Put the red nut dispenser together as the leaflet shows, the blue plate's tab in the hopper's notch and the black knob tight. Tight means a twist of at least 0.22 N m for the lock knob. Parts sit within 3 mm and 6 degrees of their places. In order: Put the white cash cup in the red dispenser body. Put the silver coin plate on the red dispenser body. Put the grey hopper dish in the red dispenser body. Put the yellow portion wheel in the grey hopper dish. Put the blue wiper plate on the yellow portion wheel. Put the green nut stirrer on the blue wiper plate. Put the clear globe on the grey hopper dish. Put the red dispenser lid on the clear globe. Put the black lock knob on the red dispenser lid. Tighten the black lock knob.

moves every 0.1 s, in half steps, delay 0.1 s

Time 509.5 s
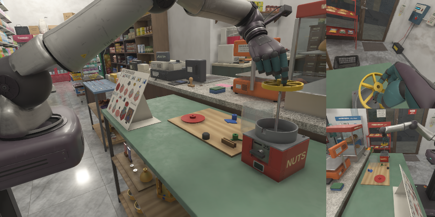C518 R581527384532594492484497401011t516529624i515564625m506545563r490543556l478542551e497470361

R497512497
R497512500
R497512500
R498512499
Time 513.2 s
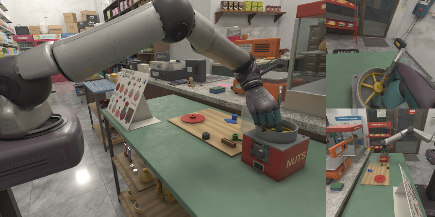C518 R581565384532594493484498401022t515521624i515573625m506544572r490541563l478540557e504485361

hold
Rr500500502l501500501
R497498500m500500501r500499501
Rr500499501
Rl500499501
hold
R496486499
R490466500
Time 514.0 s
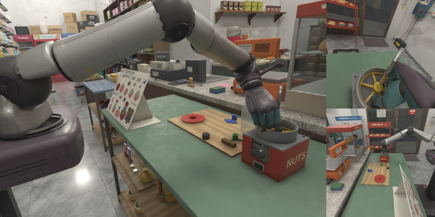C518 R581565384532594493484498401022t515521624i515573625m506543574r490540566l479539560e504485361

R473444504e489466485
R451432509
R433432525500494497500t500498500i500502500
R425442550500484490500
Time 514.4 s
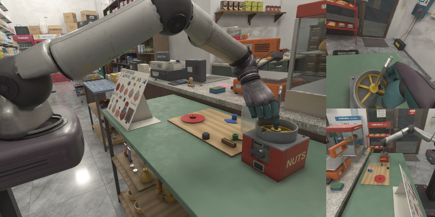C518 R577558385532594493484499401022t515521624i515573625m506543574r490540566l479539560e503480359

R428458575501472486500
R438472591502462478500
R450482599502458478500
R457488602504456477500
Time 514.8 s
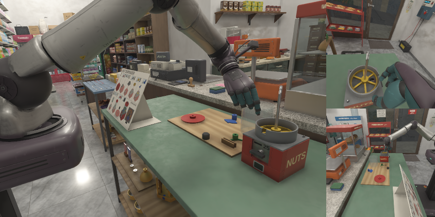C518 R567550395540592498496500400024t514520624i515575625m506543574r490540566l479539560e497469358

R467494605504456477500
R475502612506456477500
R487512616508456475500
R497524620509456476500
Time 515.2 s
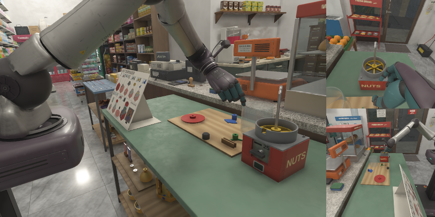C518 R561549413550586511520500402024t514520624i515575625m506543574r490540566l479539560e494465363

R510536623511456478500
R522544624511458478500e518552554
R529550625511460480500
R536554623511460480500
